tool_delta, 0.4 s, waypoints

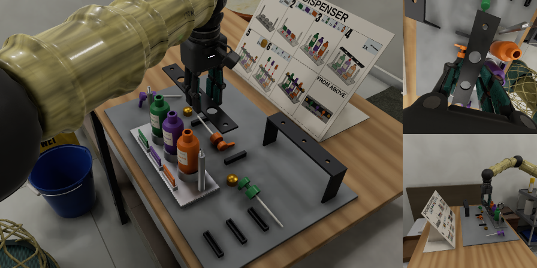R 4 484 628, 1 100 0, -86 1 -51, 40. Camera 653, 0 69 73, 100 0 0

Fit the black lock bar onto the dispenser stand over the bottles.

R525572476499500499490
